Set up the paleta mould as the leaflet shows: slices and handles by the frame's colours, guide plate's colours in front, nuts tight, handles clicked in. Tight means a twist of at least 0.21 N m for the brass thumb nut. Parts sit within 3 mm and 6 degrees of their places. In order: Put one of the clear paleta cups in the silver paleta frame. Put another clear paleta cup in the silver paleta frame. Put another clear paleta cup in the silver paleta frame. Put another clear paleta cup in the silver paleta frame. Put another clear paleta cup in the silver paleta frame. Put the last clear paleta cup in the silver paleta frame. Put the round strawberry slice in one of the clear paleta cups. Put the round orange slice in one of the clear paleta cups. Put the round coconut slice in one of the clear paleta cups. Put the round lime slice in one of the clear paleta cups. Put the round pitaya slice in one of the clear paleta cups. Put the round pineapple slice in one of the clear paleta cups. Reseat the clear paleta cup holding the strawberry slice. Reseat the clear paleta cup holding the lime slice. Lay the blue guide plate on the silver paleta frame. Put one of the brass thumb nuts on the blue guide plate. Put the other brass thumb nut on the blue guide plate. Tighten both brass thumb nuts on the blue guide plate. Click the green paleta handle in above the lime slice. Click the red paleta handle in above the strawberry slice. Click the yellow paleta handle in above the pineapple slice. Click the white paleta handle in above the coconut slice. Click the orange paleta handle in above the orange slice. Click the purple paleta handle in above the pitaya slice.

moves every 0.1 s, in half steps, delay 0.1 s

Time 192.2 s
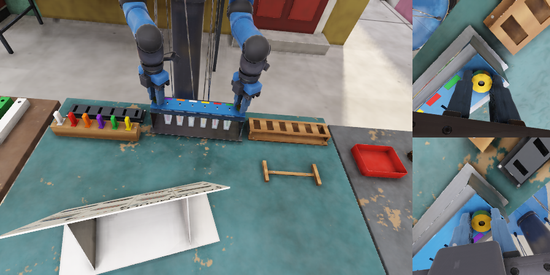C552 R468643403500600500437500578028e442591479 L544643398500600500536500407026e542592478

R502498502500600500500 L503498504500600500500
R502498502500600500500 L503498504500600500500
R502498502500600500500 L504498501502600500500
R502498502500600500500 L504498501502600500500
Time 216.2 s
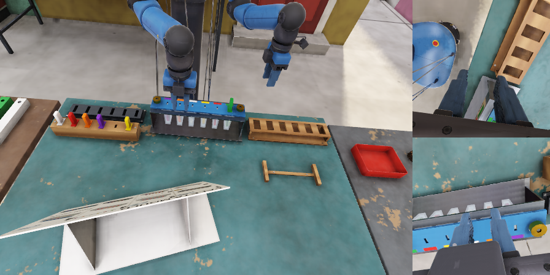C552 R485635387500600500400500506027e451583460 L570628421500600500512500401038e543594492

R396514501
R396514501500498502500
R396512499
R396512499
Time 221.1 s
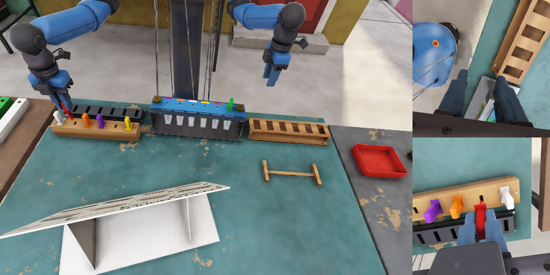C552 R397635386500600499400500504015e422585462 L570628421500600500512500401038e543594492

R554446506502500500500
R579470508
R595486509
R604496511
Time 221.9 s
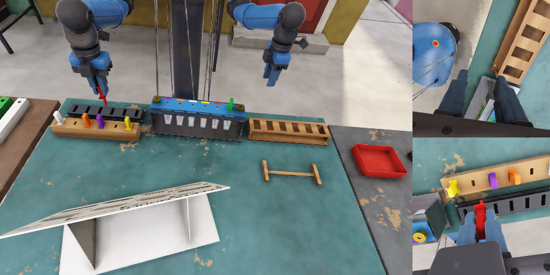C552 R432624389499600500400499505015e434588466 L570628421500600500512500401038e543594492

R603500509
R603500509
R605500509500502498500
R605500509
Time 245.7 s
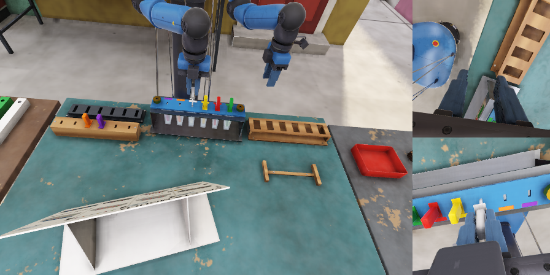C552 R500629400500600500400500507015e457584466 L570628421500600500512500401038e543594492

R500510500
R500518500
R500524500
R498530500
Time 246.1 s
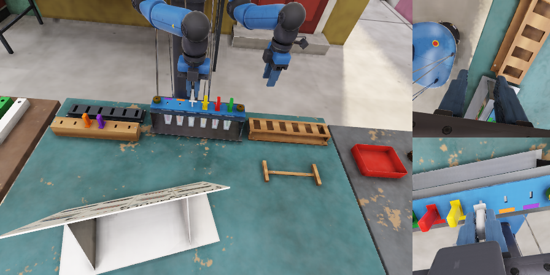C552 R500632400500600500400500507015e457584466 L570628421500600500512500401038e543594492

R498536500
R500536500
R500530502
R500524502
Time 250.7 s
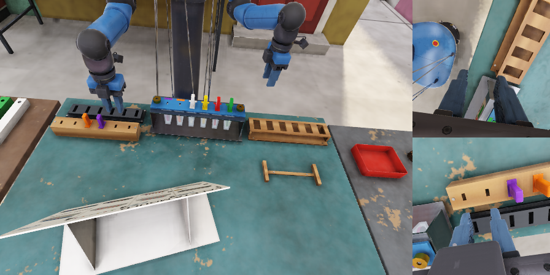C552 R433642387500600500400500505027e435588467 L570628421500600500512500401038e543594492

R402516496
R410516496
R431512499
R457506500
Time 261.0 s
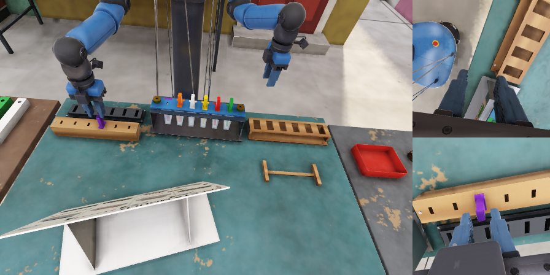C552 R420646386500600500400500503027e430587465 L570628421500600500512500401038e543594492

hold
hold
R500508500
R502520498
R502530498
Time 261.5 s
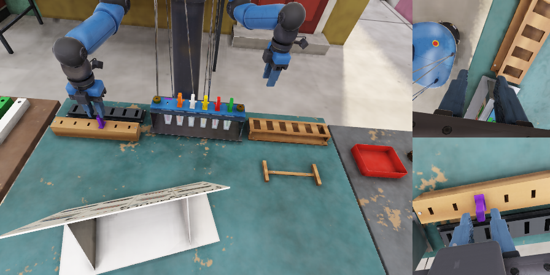C552 R420647385500600500400500504027e430587465 L570628421500600500512500401038e543594492

R500536500498502500500
R500534500
R500524500500500500500
R500510500
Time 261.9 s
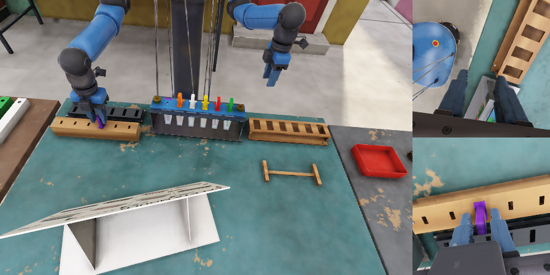C552 R420655385500600500400500504027e430587464 L570628421500600500512500401038e543594492

hold
hold
R500500500500500500479
hold
hold
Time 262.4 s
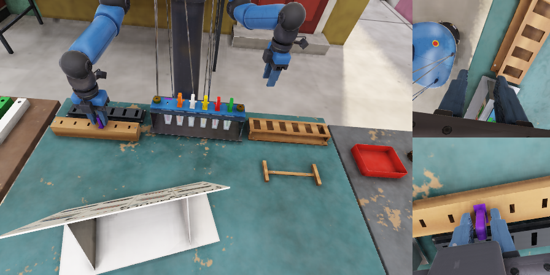C552 R420656385500600500400500504027e430586464 L570628421500600500512500401038e543594492

hold
hold
hold
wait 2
R500486502
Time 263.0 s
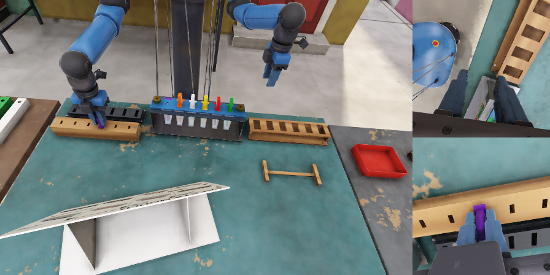C552 R420656385500600500400500504015e430586464 L570628421500600500512500401038e543594492

R500470500
R500446500
R500424500
R502412502
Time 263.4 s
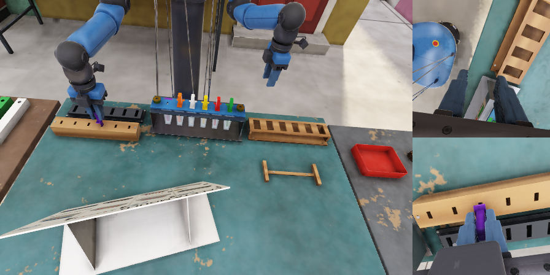C552 R420645385500600500400500504015e430587465 L570628421500600500512500401038e543594492

R509408502
R523420506
R541440511
R562462517
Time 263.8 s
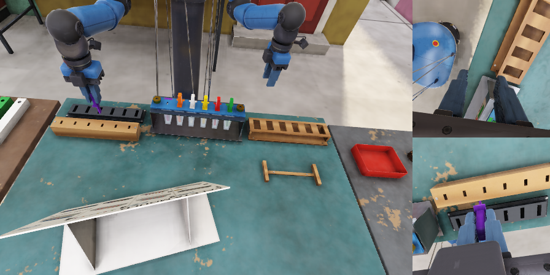C552 R423629386500600500400500504015e430587464 L570628421500600500512500401038e543594492

R578478524500502500500
R588492526
R593498527
R595500527502502498500
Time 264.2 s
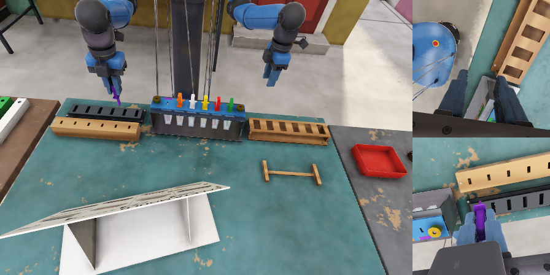C552 R441625391499600499400499505015e436588468 L570628421500600500512500401038e543594492

R593500527
R593500527
R593502527500502500500
R586510525
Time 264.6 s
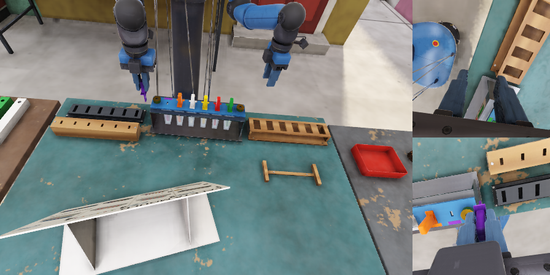C552 R465625398499600500400499507015e443589472 L570628421500600500512500401038e543594492

R575518521
R554520514
R530516509
R513510504
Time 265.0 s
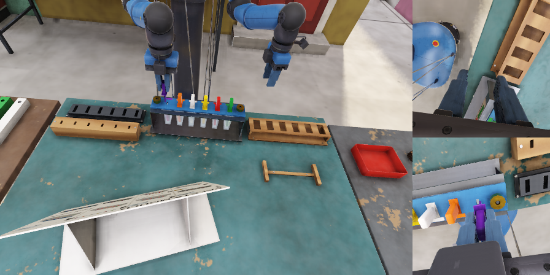C552 R477629402499600500400499507015e446589473 L570628421500600500512500401038e543594492

R502502502
hold
hold
R498508500
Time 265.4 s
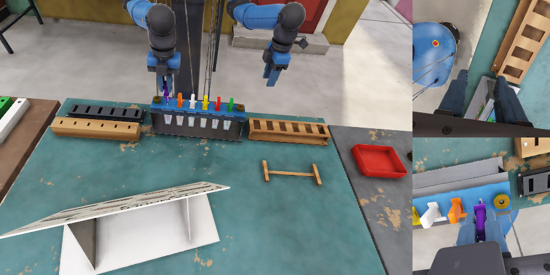C552 R477629402500600500400500507015e446589473 L570628421500600500512500401038e543594492

R498518498
R498524498
R498530500
R500534500
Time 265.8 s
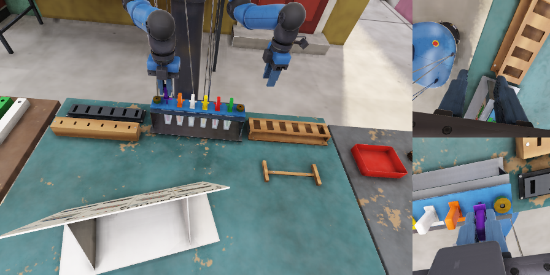C552 R477634402500600500400500507015e446590474 L570628421500600500512500401038e543594492

R500534500
R500528500
R500524500
R500520500
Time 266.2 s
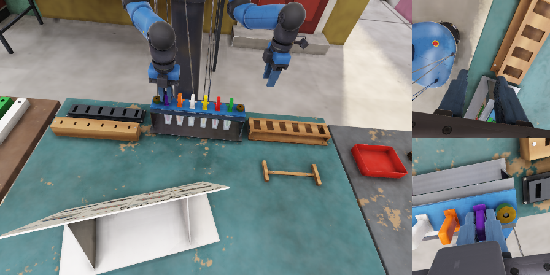C552 R477641402500600500400500507015e445590475 L570628421500600500512500401038e543594492

R500518500
R498520500
R498518498
R498512498
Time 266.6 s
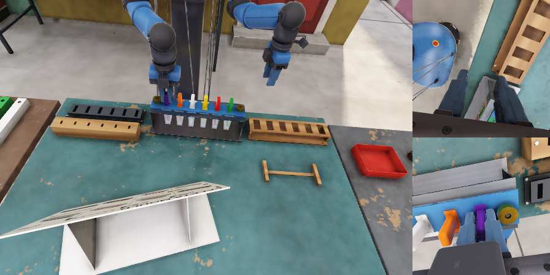C552 R478641402500600500400500507015e445590474 L570628422500600500512500401038e543594492

R498506498
R498500498
R498494498
R498492498
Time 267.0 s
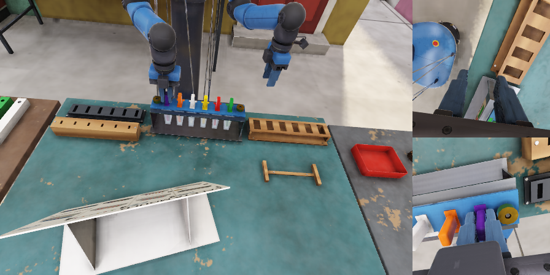C552 R478641402500600500400500507015e445590475 L570629421500600500512500401038e543594492

hold
hold
R498492498500500500512
hold
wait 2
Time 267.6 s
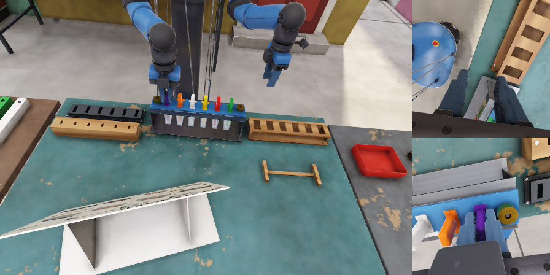C552 R478641402500600500400500507015e445590475 L570628421500600500512500401038e543594492

hold
hold
hold
hold
R500490490
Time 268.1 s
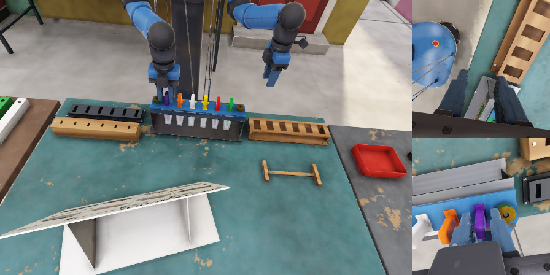C552 R477640402500600500400500507027e445590475 L570628421500600500512500401038e543594492

R498476478
R491460463
R484452456500500500533
R467460465 L500500500
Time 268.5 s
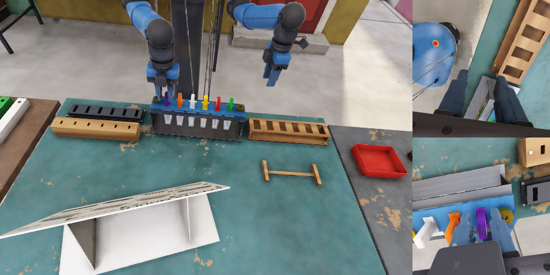C552 R476633396500600500400500507027e447587468 L570628421500600500512500401038e543594492

R446474482
R421486501
R403494514
R396498519
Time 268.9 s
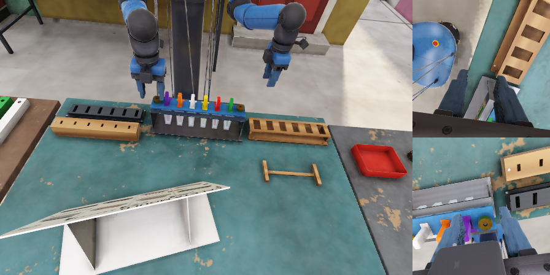C552 R465629392500600500400500507058e443588467 L571629421500600500512500401038e543594492

R395496517
R399498517
R407500515
R431498511
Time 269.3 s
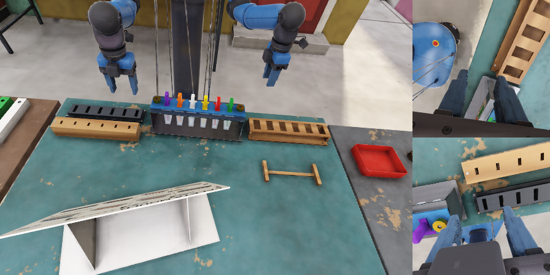C552 R439628397501600500400501507060e435590474 L570628421500600500512500401038e543594492

R458498506
R480500504
R494500501
hold
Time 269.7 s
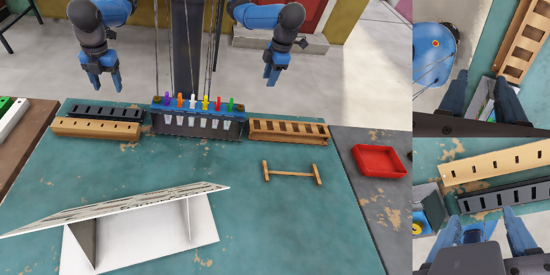C552 R431628398500600500400500507060e433591475 L570628421500600500512500401038e543594492

hold
hold
hold
hold
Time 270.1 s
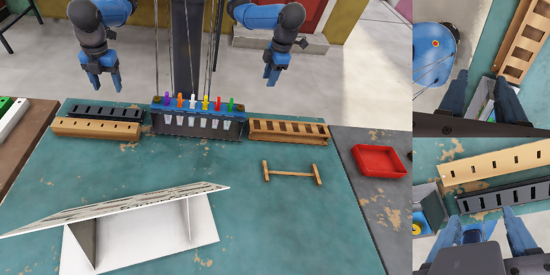C552 R431628398500600500400500507060e433590475 L570628421500600500512500401038e543594492

hold
hold
hold
hold
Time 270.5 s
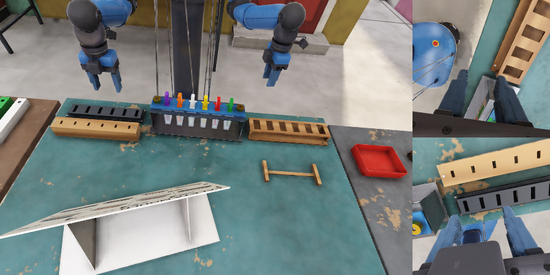C552 R431628398500600500400500507060e433590475 L570628421500600500512500401038e543594492

hold
hold
hold
hold
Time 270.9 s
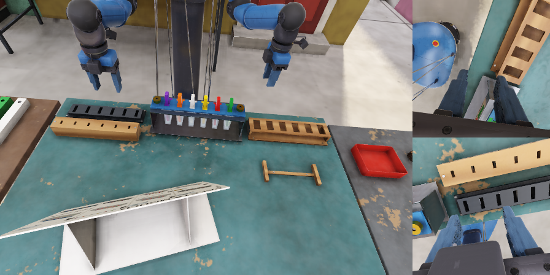C552 R431628398500600500400500507060e433590475 L570628421500600500512500401038e543594492

done
